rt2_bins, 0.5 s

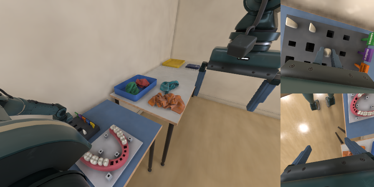R 417 6 493, 0 0 -100, 0 100 0, 110. L 192 750 73, -3 34 -94, 100 5 -1, 24. Base. Camera 103 52 646, 70 49 -52, 58 -82 0

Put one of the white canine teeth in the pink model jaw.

0 128 128 128 128 128 128 0 131 107 181 127 127 144 209 128 128 128
